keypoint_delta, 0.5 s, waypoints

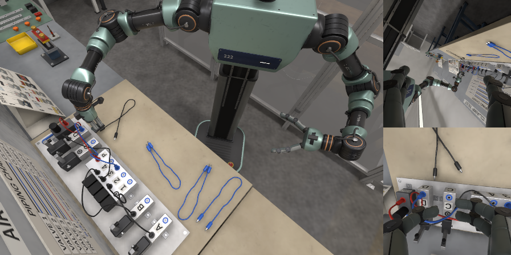R -419 791 475, -16 99 2, 80 14 -59, 25, tips 0 -22 129, 12 20 131, -12 20 131. L 368 721 406, -83 35 43, -30 36 -88, 126, tips 0 75 145, 12 -74 147, -12 -74 147. Base. Camera 1780, 2 86 51, 100 -2 0

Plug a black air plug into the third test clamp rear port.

R451616578534511490532496472t500499501i500500500m500500500 L499500499
